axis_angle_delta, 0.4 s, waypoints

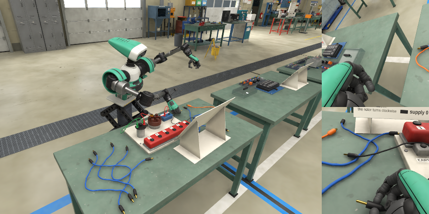R 470 143 9, 36 37 -86, 73 -68 1, 1, tips 18 34 106, 19 56 108, 6 44 66, -10 41 59, -21 40 54. L 449 457 324, 0 -1 -100, -92 -39 0, 16, tips 18 -25 106, 17 -68 108, 6 -44 74, -10 -40 66, -21 -39 60. Base. Camera 1053 -1311 917, -41 77 -48, 87 49 4

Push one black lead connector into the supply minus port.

right position: 0.0 -1.6 7.4; rotation: -0.74 -0.06 0.67 10.1; gripper: 0.0; thumb: 0.0 0.6 -0.2; index: 0.1 -0.6 -0.3; middle: 0.0 0.0 -0.3; ring: -0.1 0.2 -0.3; little: 0.0 0.2 -0.2
left position: 0.0 0.0 0.1; gripper: 1.6; thumb: 0.0 0.0 0.0; index: 0.0 0.0 0.0; middle: 0.0 0.0 0.0; ring: 0.0 0.0 0.0; little: 0.1 0.0 -0.1
base: 0.0 0.0 0.0
